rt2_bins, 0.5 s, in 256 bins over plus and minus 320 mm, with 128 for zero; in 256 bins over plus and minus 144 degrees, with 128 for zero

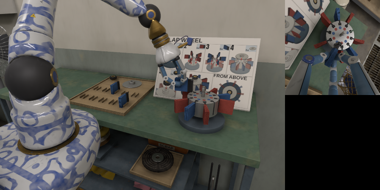R 434 -262 150, 9 -42 -90, -100 -6 -7, 6, tips 0 -16 146, 7 6 144, -5 6 144. Base. Camera -208 -443 411, 80 42 -43, 45 -89 -5

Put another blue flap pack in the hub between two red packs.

0 128 128 124 129 128 128 255 128 128 128 128 128 128 128 128 128 128 128 128
